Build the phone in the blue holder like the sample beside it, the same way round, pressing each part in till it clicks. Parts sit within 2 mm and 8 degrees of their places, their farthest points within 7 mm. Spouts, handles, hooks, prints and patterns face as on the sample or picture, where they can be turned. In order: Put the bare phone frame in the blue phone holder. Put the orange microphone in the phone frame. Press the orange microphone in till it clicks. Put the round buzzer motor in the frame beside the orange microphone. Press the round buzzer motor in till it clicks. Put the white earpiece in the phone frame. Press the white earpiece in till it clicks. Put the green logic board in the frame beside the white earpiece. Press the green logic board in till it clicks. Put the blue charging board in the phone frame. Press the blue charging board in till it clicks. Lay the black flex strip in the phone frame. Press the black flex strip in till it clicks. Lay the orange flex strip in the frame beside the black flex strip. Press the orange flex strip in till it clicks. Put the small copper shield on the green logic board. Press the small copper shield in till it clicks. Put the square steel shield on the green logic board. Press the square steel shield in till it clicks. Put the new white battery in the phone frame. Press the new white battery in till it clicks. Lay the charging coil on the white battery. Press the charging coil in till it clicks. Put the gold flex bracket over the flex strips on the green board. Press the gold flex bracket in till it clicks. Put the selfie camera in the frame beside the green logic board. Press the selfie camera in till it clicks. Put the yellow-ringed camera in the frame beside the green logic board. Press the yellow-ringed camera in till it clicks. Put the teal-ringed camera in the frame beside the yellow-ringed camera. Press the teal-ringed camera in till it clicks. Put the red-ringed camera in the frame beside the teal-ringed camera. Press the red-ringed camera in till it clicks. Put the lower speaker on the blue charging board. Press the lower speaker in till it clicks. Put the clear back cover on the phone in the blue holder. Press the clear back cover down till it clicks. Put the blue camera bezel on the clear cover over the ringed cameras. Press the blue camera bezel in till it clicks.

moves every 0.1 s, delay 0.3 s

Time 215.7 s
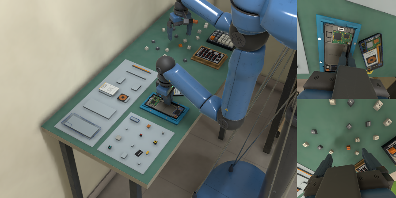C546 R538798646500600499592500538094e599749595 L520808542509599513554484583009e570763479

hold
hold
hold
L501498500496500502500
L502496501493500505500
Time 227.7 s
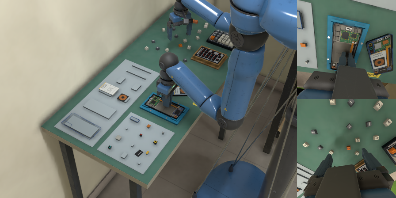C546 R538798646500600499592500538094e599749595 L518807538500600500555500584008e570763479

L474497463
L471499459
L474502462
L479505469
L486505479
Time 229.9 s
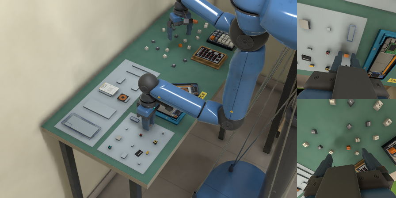C546 R538797646500600499592500538094e599749595 L498810510500600500555500584029e570763479

hold
L500500500
hold
hold
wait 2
L500500500500500500496
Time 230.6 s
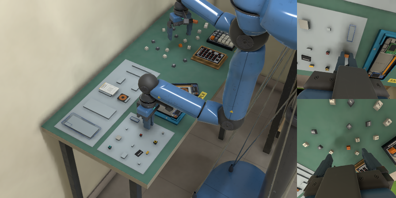C546 R538798646500600499592500538094e599749595 L498810510500600500555500584014e570763479

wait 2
L500497500
L500494501
L501489505
L502486511
L504487521
L506490530
L507494538
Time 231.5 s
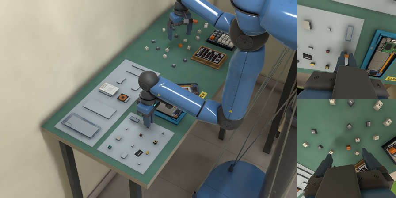C546 R538798646500600499592500538094e599749595 L498807512500600500555500584014e570763479

L508499543
L508500545
L508501544
L507504538
L505507530
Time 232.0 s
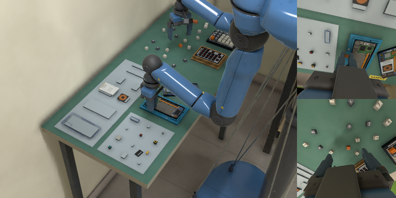C546 R538798646500600499592500538094e599749595 L503803534500600499555501584014e563763485

L503508520
L502508511
L501506504
L500503501
L500501500
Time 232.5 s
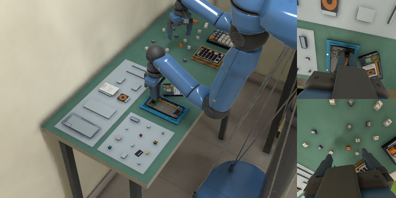C546 R538798646500600499592500538094e599749595 L506806548500600499555500584014e559762491

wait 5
L500500499500500500510
L500500499500500500507
hold
hold
hold
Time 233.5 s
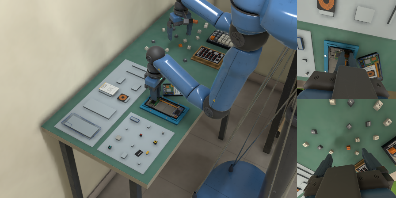C546 R538798646500600499592500538094e599749595 L506808549500600500555500584014e559762491

hold
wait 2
L501499501
L502498502
L504498506
L506499510
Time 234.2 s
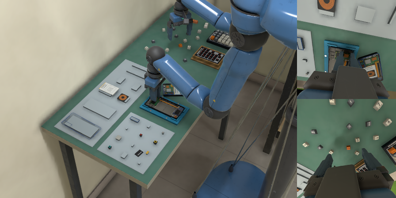C546 R538798646500600499592500538094e599749595 L506808549500600500555500584021e559762491

L505500508
L502501503
L501502500
L501503500
L501505500
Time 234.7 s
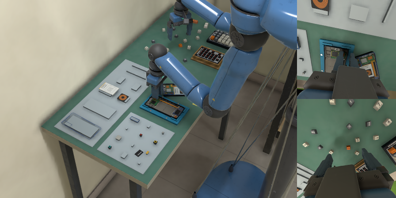C546 R538798646500600499592500538094e599749595 L508807552500600500555500584021e559761492

L501507499
L501509499
L501512499
hold
hold
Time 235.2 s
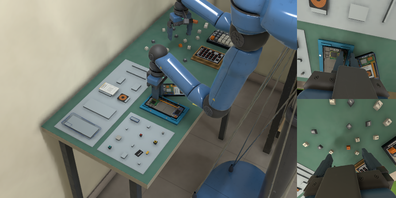C546 R538797645500600499592500538094e599749595 L508809552500600500555500584021e559761492

hold
L501507499
L501503499
L501499499
L500494498501500499503
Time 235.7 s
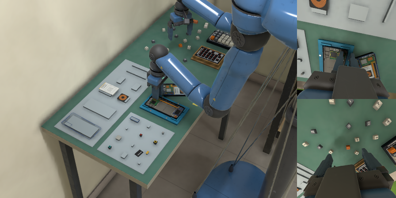C546 R538797645500600499592501538094e599749595 L508809552499600499555501584021e559761492

L497489494
L494488489500500500504
L487490480
L480493470
L474497463
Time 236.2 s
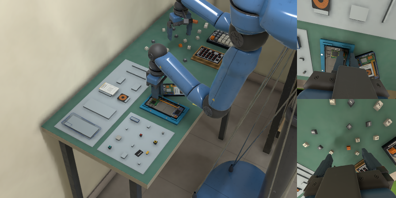C546 R538798646500600499592500538094e599749595 L507806551500600500555500584021e559762492

L471500458500500500505
L470500456
L471500456
L471500456
L470500456499500501504
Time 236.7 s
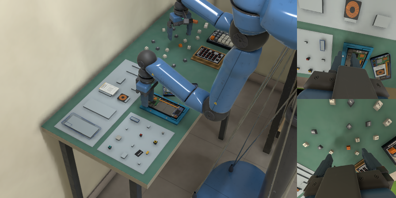C546 R538798646500600499592500538094e599749595 L495803534501600500555499584030e558762488

L469499456
L471500457
L474502462
L479504470
L486505480
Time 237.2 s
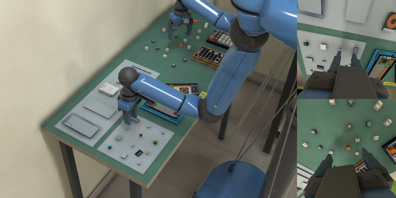C546 R538797646500600499592500538094e599749595 L478803510500600500555500584034e552761485

L493504489
L497502496
hold
hold
hold
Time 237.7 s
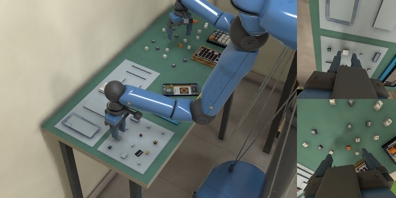C546 R538797646500600499592500538094e599749595 L468805496500600500555500584034e546760483

hold
L501504500
L501507500
L501509500
L500509500
L500506500
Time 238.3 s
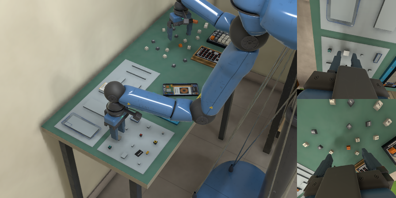C546 R538798646500600499592500538094e599749595 L468806495500600500555500584034e546760483

L500503499
hold
hold
L500500500500500500480
hold
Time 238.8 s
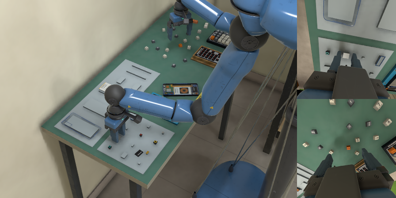C546 R538798646500600499592500538094e599749595 L468810495500600500555500584034e547760483

hold
hold
hold
hold
hold
hold
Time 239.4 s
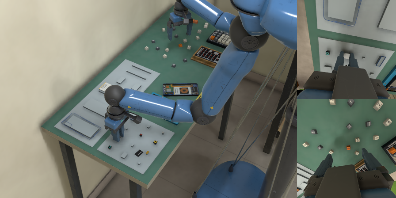C546 R538798646500600499592500538094e599749595 L468810495500600500555500584019e546760483

L500497500
L501494501
L504490504
L507486509
L512486518
L518490525
L523495531
L525498536
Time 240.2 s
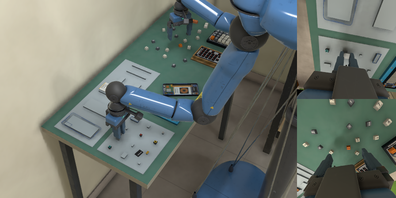C546 R538798646500600499592500538094e599749595 L469806497500600500555500584019e547760483

L526500537
L527500537
L527500537
L526500537
L526500537
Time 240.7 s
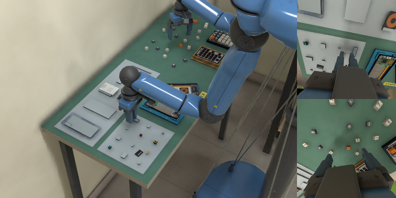C546 R538798646500600499592500538094e599749595 L482803515500600499555501584019e555761485

L526500536
L523504532
L518508526
L511510517
L506509509
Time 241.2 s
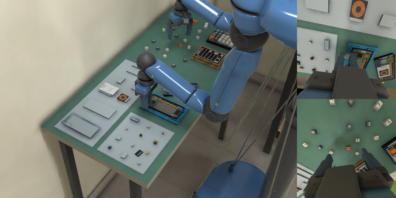C546 R538798646500600499592500538094e599749595 L497803535500600499555501584019e559762488

L503507503
L501504501
hold
hold
hold
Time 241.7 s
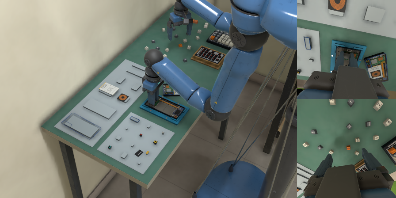C546 R538798646500600499592500538094e599749595 L504808543500600499555500584019e560762489

hold
hold
hold
L500500500500500500510
L500500500500500500507
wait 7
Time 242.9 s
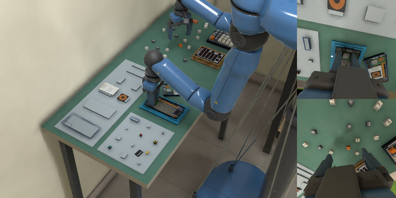C546 R538798646500600499592500538094e599749595 L504808543500600500555500584026e560762489

hold
L500498499
L500497499500500500474
hold
L500499500
L500499500
hold
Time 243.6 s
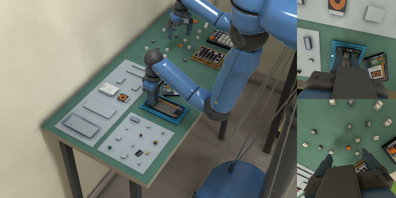C546 R538798646500600499592500538094e599749595 L504808543500600500555500584026e560762489

hold
hold
L500501500
L500503500
L500506500
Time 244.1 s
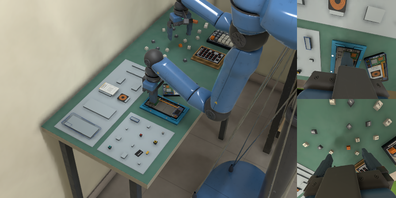C546 R538798646500600499592500538094e599749595 L503808543500600500555500584000e560762489

L501508499
L501509499
L501512499
hold
hold
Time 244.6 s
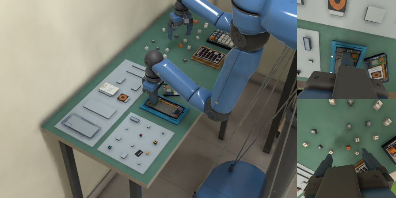C546 R538797645500600499592501538094e599749595 L503809543499600500555500584000e560762489

L501508499
L501503499
L501499499500500499500
L500494500500500499513
L496490502
L490488505500500500526
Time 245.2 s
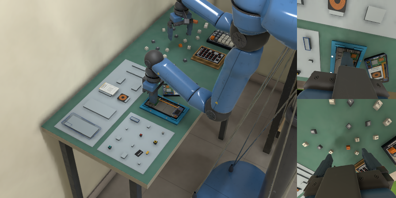C546 R538798646500600499592500538094e599749595 L503809543500600500555500584000e560762489

L480490509
L469493513500500500538
L460497517
L456499520500500500525
L455500520
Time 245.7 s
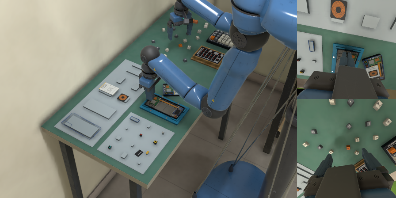C546 R538797646500600499592500538094e599749595 L499804546500600500555500584011e556761493

L455499520500500501513
L455499519
L456500519
L461502517
L469504514
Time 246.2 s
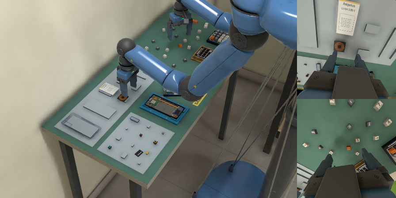C546 R538798646500600499592500538094e599749595 L475803557501600499555500584064e536752507

L479505509
L489504505
hold
L500500500
hold
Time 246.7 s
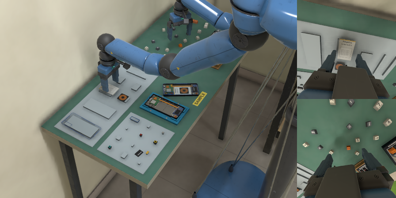C546 R538798646500600499592500538094e599749595 L456805565501600499555500584064e519736518

hold
hold
L499503499501499500500
L499506498
L499507498500499500500
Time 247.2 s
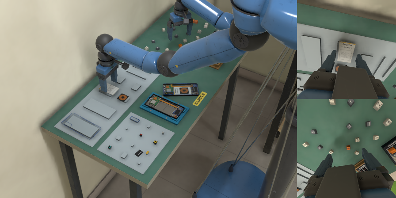C546 R538797646500600499592500538094e599749595 L455806566500600499555500584064e518735518

L500507500
L500505500
L500503500
hold
hold
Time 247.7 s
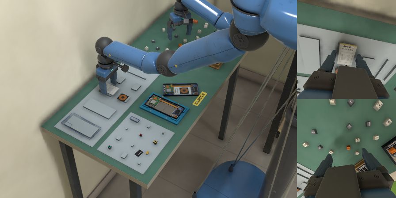C546 R538797646500600499592500538094e599749595 L455809565500600500553500585064e517734519

L501500500500500500479
hold
hold
L500499500
hold
hold
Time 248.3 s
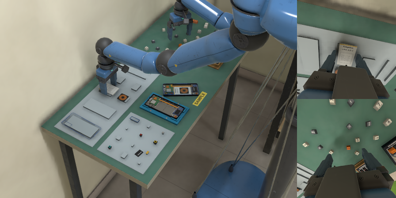C546 R538798646500600499592500538094e599749595 L455810565500600500553500585055e517734519

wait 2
L500498500
L501495499
L506490497
L512487494
L522488489
L533491484
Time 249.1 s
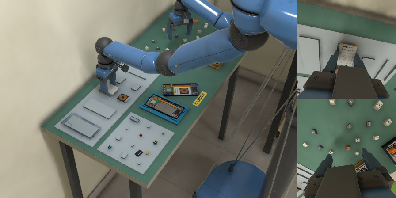C546 R538798646500600499592500538094e599749595 L455809565500600500553500584050e517735518

L542495480
L546498478
L548500476
L548501476500501499500
L548501477
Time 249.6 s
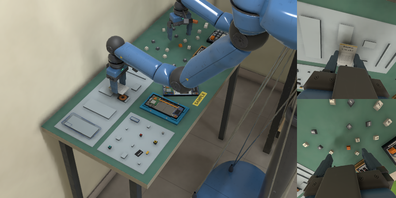C546 R538798646500600499592500538094e599749595 L469803558500600500554500584050e532749509

L548500477
L548500477
L547501477
L541505480
L533508484
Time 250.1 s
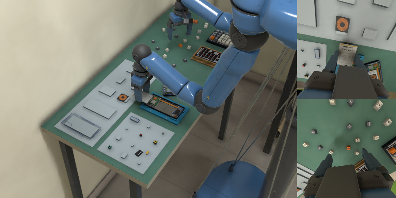C546 R538798646500600499592500538094e599749595 L495803545500600501554500584050e554760493

L521509490
L511509495
L505507498
L501504499
hold
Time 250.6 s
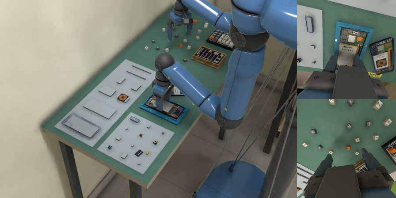C546 R538797646500600499592500538094e599749595 L515806534500600500554500584050e571763479

L500500500
hold
hold
hold
hold
L500500500500501500510
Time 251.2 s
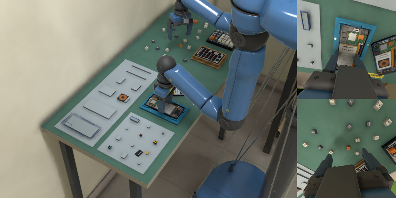C546 R538798646500600499592500538094e599749595 L516808534500600500554499584050e571763478

L500500499500501500507
hold
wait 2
L501499501
L501498501500500500473
hold
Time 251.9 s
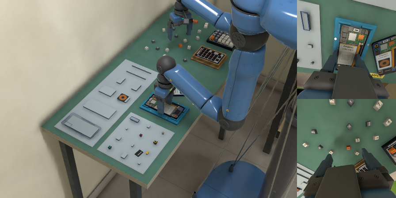C546 R538798646500600499592500538094e599749595 L515808534500600500555499584057e571763478

hold
hold
hold
L500501500
L500503500
L501507500
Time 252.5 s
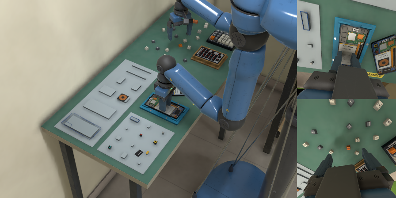C546 R538798646500600499592500538094e599749595 L516808534500600500555499584030e571763478

L501510499
L501514499
L501517499
L501517499499500499500
hold
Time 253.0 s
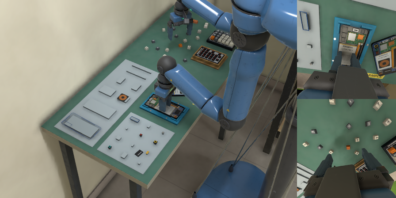C546 R538797645500600499592501538094e599749595 L516808534499600501555500584030e571763478

hold
L501512499
L501506499
L501501499
L501495499500500500505
L496490501
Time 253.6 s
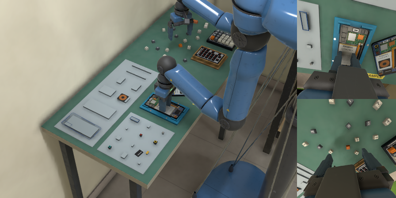C546 R538797645500600499592501538094e599749595 L516808534500600500555500584030e571763479

L490488504500500500509
L481490507
L472493510500500500505
L463496514
L459499516500500500504
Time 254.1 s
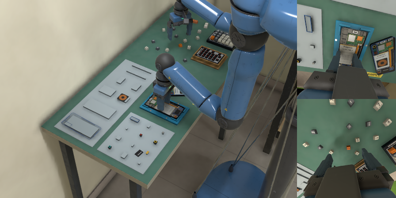C546 R538797646500600499592500538094e599749595 L513805535500600500555500584039e567763482

L458500516
L458500515500500500505
L458499515
L459500515
L464502513
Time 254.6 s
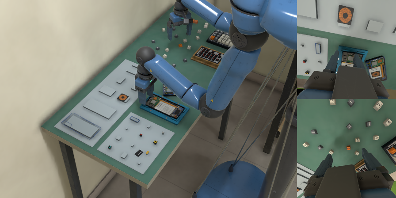C546 R538798646500600499592500538094e599749595 L494803543501600500555500584048e554760493

L471504510
L481504507
L490504504
hold
hold
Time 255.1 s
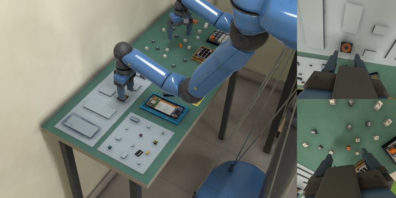C546 R538798646500600499592500538094e599749595 L473804551501600500555500584053e537753504

hold
L500500500
hold
hold
hold
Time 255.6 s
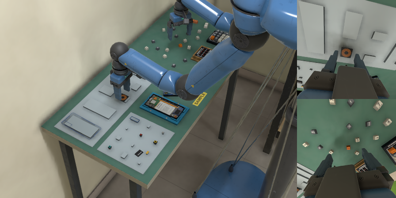C546 R538797646500600499592500538094e599749595 L470805552500600500555500584053e535751505

L501504499
L501508499
L500509500
L499508500
L500506500
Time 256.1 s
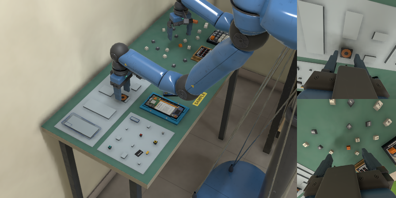C546 R538798646500600499592500538094e599749595 L470807552501600500555500584053e535752505

L500503500
hold
hold
L501500500500500500497
L501500500500500500496
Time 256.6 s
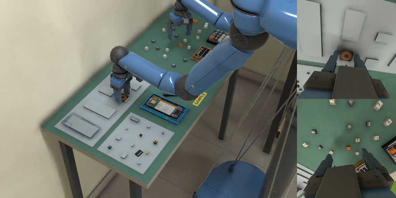C546 R538798646500600499592500538094e599749595 L470810552501600500555500584053e535752505

L500500500
hold
L500500500500500500497
hold
L500499499500500500497
hold
L500500500500500500497
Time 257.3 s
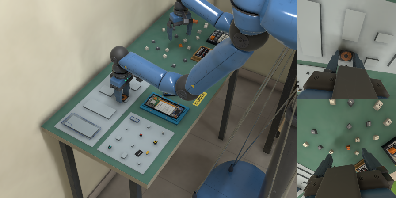C546 R538798646500600499592500538094e599749595 L470810552501600500555500584045e535752505

hold
L501500500500500501497
hold
L500500500500500500500
hold
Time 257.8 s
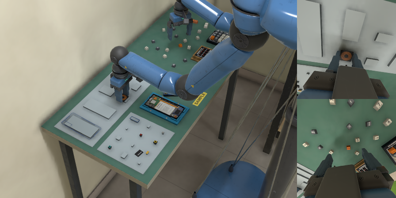C546 R538798646500600499592500538094e599749595 L470810552500600500555500584038e535751505

L500499500
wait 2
L500497500
L501494499
L505489498
L511486496
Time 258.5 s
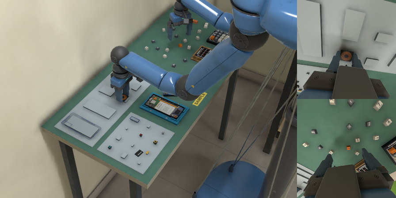C546 R538798646500600499592500538094e599749595 L470810552500600500555500584038e535752505

L520487492
L530490488
L538494486
L542498484
L544500483
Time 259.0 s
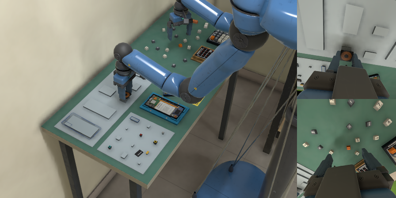C546 R538798646500600499592500538094e599749595 L475805550500600500555500584038e539754502

L544501484
L543501484
L543501484
L537504486
L530507488
